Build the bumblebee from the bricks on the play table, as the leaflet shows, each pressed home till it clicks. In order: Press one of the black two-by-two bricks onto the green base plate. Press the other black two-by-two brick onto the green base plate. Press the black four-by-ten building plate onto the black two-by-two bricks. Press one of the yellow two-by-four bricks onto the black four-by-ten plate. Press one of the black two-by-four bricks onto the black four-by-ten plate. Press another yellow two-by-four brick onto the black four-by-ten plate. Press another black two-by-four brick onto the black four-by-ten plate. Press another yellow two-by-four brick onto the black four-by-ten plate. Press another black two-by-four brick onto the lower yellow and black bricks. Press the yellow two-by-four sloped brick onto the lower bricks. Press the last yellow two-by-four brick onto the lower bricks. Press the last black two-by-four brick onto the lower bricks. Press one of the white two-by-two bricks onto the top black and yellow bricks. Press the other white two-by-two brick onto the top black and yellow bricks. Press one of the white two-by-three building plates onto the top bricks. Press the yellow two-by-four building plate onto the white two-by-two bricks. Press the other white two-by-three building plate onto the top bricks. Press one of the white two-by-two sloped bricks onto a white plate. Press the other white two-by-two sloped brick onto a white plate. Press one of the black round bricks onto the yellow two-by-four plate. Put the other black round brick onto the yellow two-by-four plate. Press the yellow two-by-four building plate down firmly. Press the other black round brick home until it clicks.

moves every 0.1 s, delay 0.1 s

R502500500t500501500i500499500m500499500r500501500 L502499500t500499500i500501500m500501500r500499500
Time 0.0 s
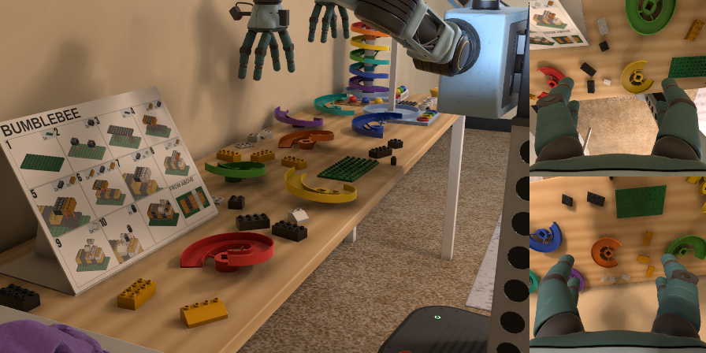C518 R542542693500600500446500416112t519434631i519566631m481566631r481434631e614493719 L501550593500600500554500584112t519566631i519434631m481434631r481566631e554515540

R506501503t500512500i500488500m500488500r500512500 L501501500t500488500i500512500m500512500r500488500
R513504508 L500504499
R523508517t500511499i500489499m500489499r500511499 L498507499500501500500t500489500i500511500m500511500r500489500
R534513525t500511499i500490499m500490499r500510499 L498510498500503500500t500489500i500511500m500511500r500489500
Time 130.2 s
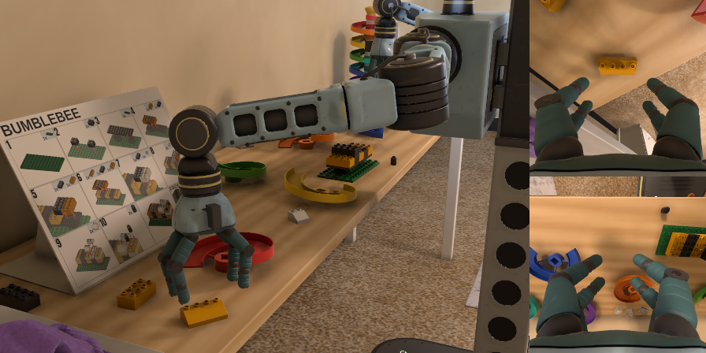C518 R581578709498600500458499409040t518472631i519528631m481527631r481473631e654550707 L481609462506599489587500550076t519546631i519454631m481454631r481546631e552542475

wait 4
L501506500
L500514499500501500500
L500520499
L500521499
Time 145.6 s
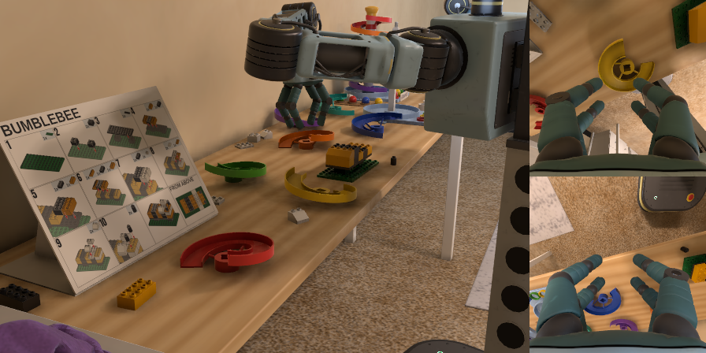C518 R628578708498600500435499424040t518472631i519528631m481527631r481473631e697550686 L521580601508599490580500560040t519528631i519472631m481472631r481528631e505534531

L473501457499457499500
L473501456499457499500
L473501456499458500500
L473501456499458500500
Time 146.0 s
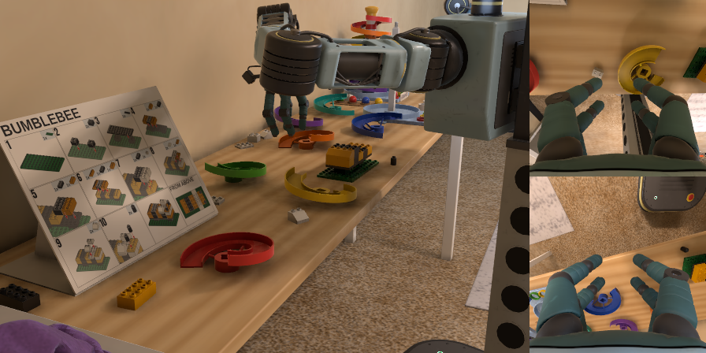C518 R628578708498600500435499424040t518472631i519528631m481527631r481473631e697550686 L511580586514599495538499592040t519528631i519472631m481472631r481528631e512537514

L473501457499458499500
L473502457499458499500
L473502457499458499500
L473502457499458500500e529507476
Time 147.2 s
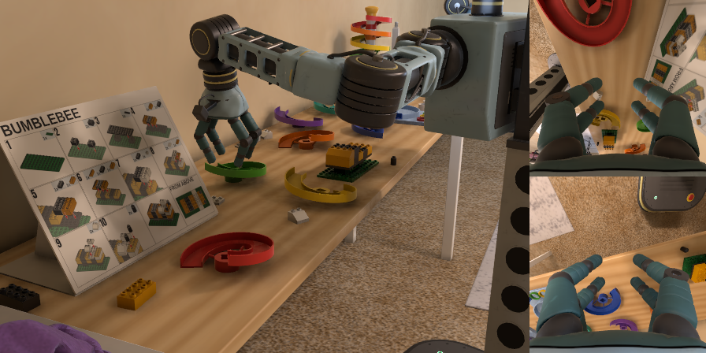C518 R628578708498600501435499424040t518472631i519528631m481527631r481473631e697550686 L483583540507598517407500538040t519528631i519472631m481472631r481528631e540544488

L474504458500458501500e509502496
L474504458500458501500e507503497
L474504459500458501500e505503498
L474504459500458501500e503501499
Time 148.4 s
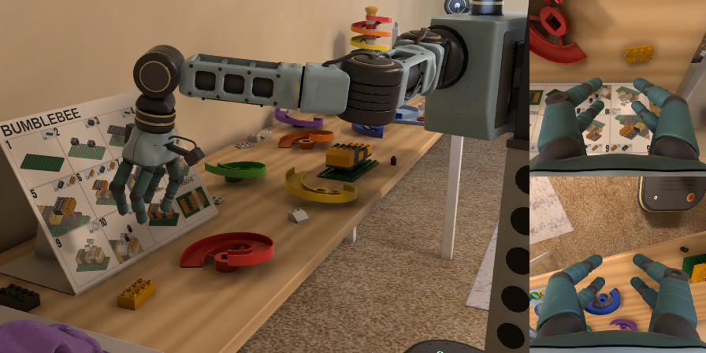C518 R628578708498600501435499424040t518472631i519528631m481527631r481473631e697550686 L452591491482598510454501411040t519528631i519472631m481472631r481529631e538543490

L490532485498494501500
L496528494
L499521499499499501500
L501512500
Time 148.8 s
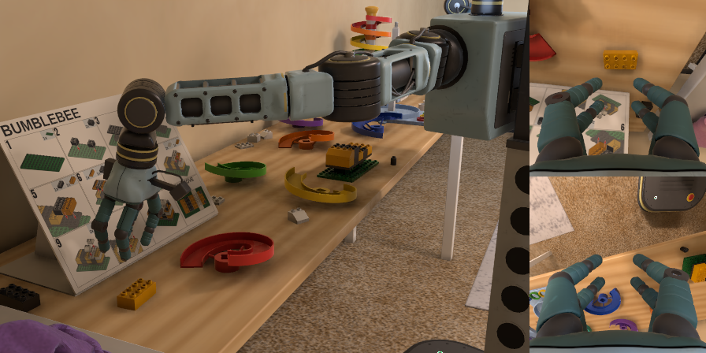C518 R628578708498600501435499424040t518472631i519528631m481527631r481473631e697550686 L447602483481598507464500407040t519528631i519472631m481472631r481529631e532543493

hold
hold
hold
hold
hold
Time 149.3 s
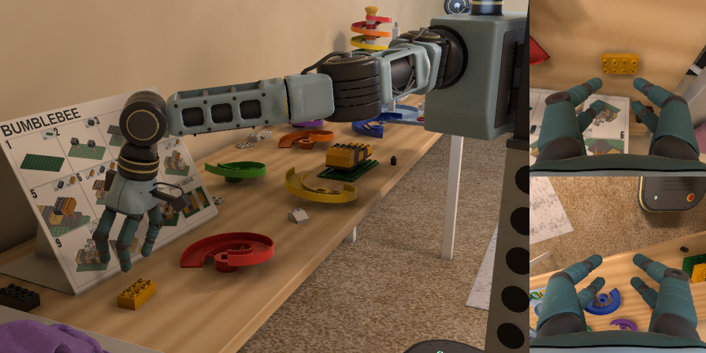C518 R628578708498600501435499424040t518472631i519528631m481527631r481473631e697550686 L447606483480598507465499406040t519528631i519472631m481472631r481529631e532544493

hold
hold
hold
L501499501
L501499502
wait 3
L500505499
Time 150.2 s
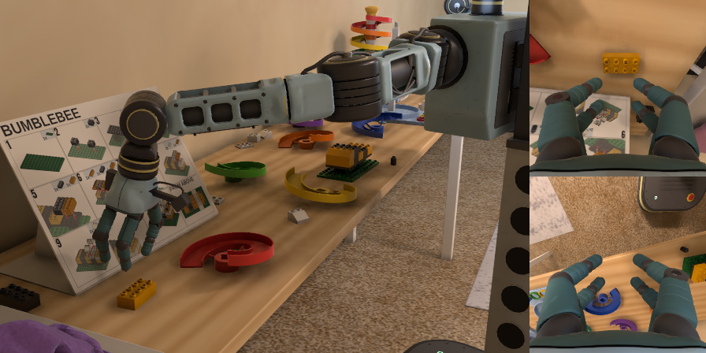C518 R628578708498600501435499424040t518472631i519528631m481527631r481473631e697550686 L447606484480598507465499406040t519528631i519472631m481472631r481529631e533544493

L500512497500500499500
L500518497
L500520496499501498500
L500518497
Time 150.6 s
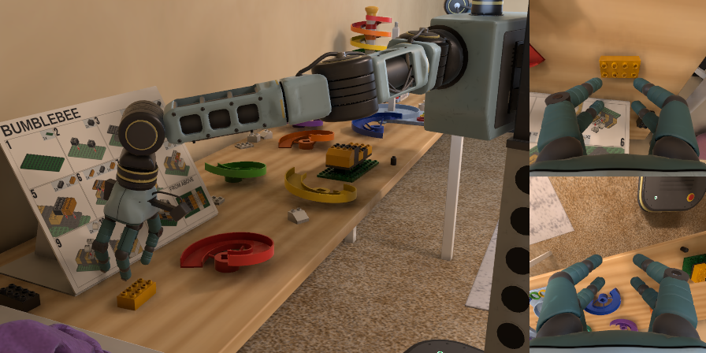C518 R628578708498600501435499424040t518472631i519528631m481527631r481473631e697550686 L446610483481598507464500407040t519528631i519472631m481472631r481529631e531544494

L500514499
L501510500500500500500
L501506500
hold
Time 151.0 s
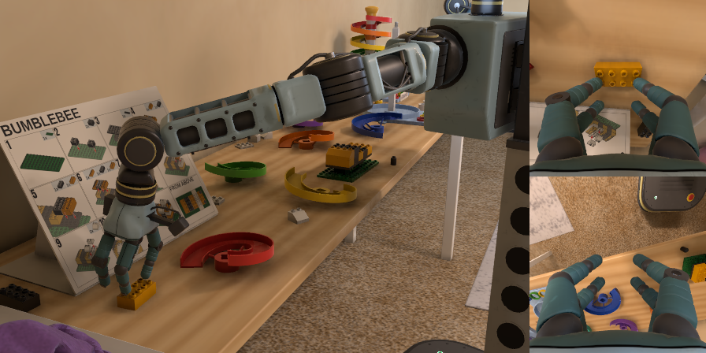C518 R628578708498600501435499424040t518472631i519528631m481527631r481473631e697550686 L446616482482598507464500407040t519528631i519472631m481472631r481529631e529544496

hold
hold
Lt500495500i500504500m500505500r500495500
L501500500
Li500504500
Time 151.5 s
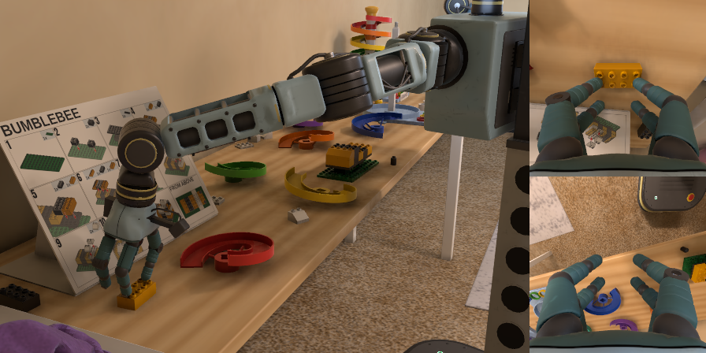C518 R628578708498600501435499424040t518472631i519528631m481527631r481473631e697550686 L446616482482598506464500407038t519527631i519473631m481474631r481527631e528544496

Lt500499500i500505500m500504500r500496500
Lr500496500
Lm500503500
Lt500494498i500507498m500506498r500494498
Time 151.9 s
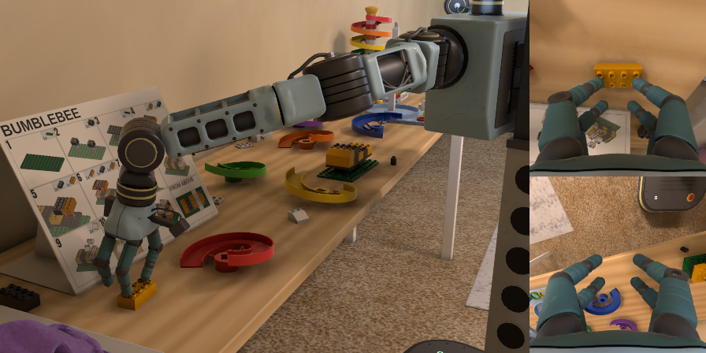C518 R628578708498600501435499424040t518472631i519528631m481527631r481473631e697550686 L446616482483598506464500407037t519527631i519474631m481478631r481522631e528544496

Lt500488497i500515496m500513496r500487496
Lt500484495i500522492m500519493r500482493
Lm500515494
Lm500508496
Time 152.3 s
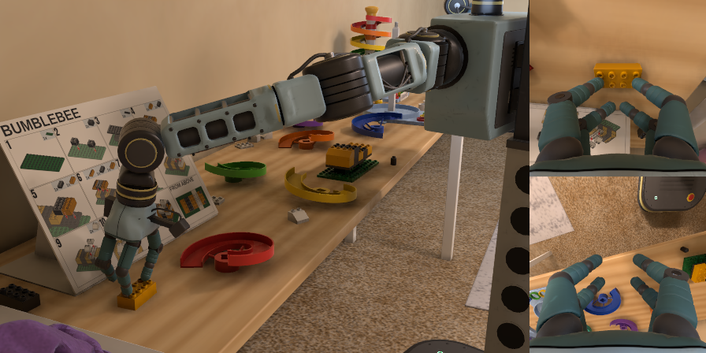C518 R628578708498600501435499424040t518472631i519528631m481527631r481473631e697550686 L446616482483598507464500407036t519526631i519474631m481493626r481508626e528544496

Lm500503499r500497499
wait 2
L501493500
L501484500
L501471500t500488497i500519495m500501500r500499500
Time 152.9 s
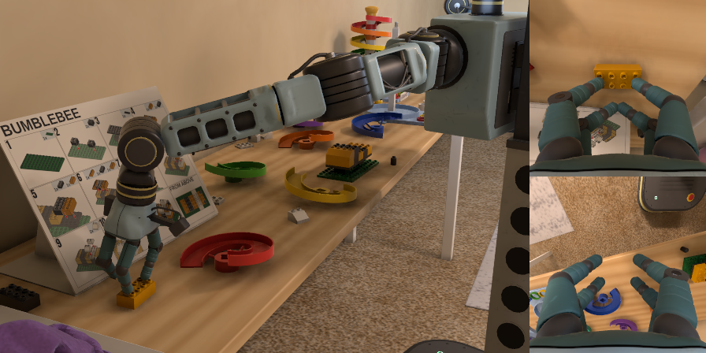C518 R628578708498600501435499424040t518472631i519528631m481527631r481473631e697550686 L446615482483598507464500407035t519525631i519474631m481494626r481507626e529544496

L501461502500501501500t500492498i500512497m500494502r500505502
L505452508500502500500t500491498i500514496m500497501r500503501e511501493
L511447516500504500500t500489497i500517495m500500499r500500499
L520449530500507500500t500488497i500519494m500504498r500496498
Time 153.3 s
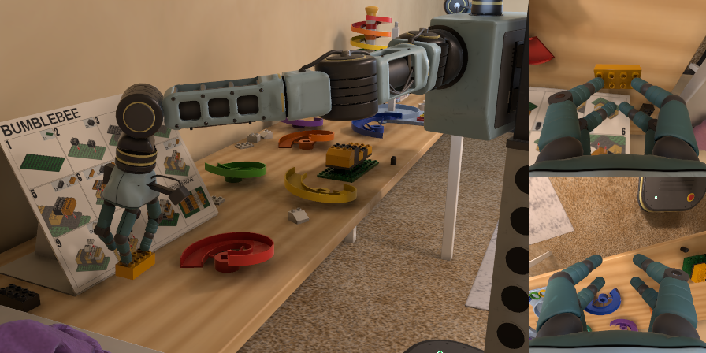C518 R628578708498600501435499424040t518472631i519528631m481527631r481473631e697550686 L447601484482598507462500407035t519525631i519474631m481491627r481510627e532543493

L529455542500509500500t500486496i500521493m500506497r500494497
L535465553500512499500i500522493
L539473559500515499500e523505489
L540481562501517499500
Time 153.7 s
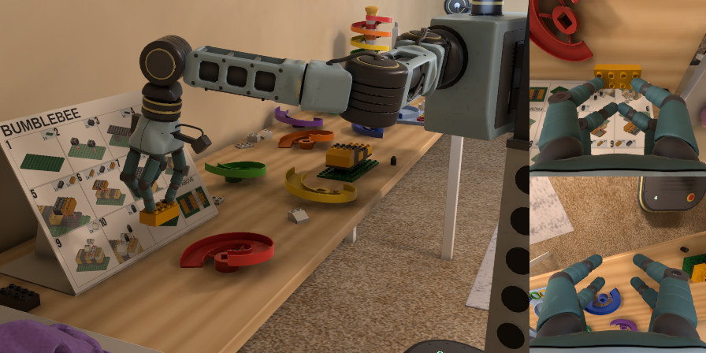C518 R628578708498600501435499424040t518472631i519528631m481527631r481473631e697550686 L457586499483598508452499412035t519525631i519474631m481494626r481507626e540544488

L541485563501519499500
L541487563501520498500
L542489564501520498500e503502499
L542490564501520498500e498502501
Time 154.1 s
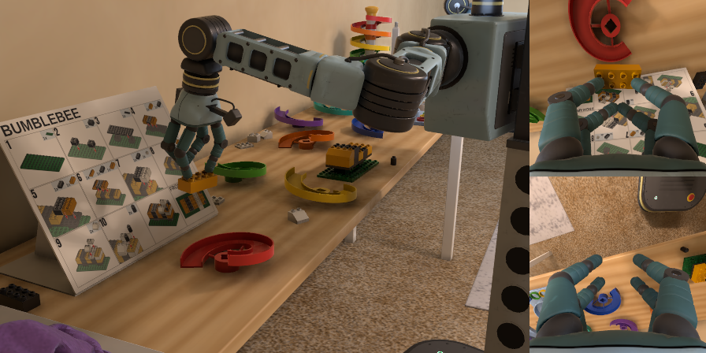C518 R628578708498600501435499424040t518472631i519528631m481527631r481473631e697550686 L469581519485598511436498423035t519525631i519474631m481494626r481507626e546545486

L542492564501520498500e493502503
L542492564501520498500e488499505
L542493564500520498500e481497508
L542494564501520499500e477495511
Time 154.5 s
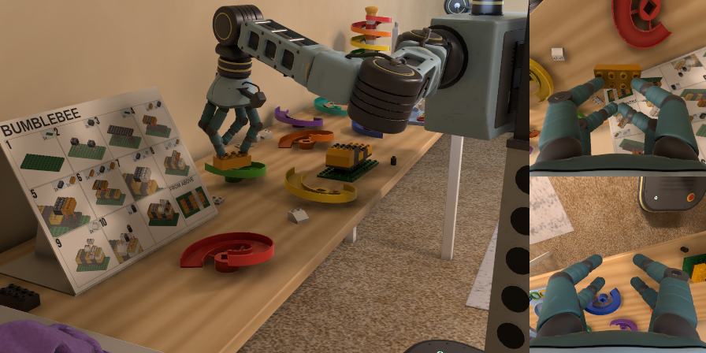C518 R628578708498600501435499424040t518472631i519528631m481527631r481473631e697550686 L485577545489598514418499443035t519525631i519474631m481494626r481507626e544545486

L542495564501520499500e471494516
L542495564501520499500
L542495564500520498500
L542496564500521498500
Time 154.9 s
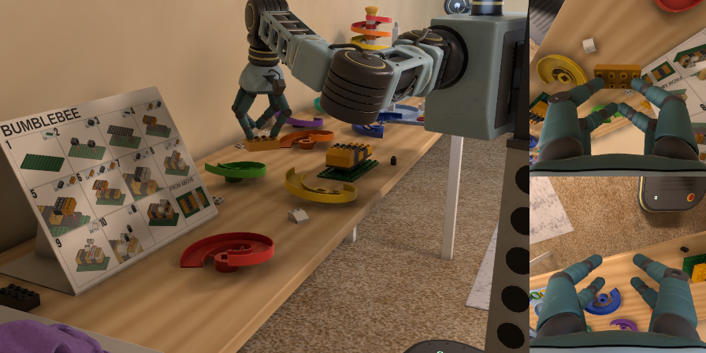C518 R628578708498600501435499424040t518472631i519528631m481527631r481473631e697550686 L499575568493599515407499464035t519525631i519474631m481494626r481507626e535543491

L542496564500521499500
L542497564501520499500
L542497564501520499500
L543497564501520499500e462483565
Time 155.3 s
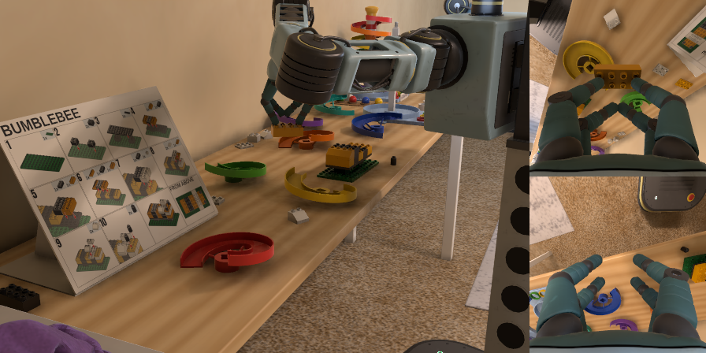C518 R628578708498600501435499424040t518472631i519528631m481527631r481473631e697550686 L513574591497599515401499488035t519525631i519474631m481494626r481507626e518538506

L543498564501520499500
L543498564500520499500
L542499563500520499500
L542500563501520499500
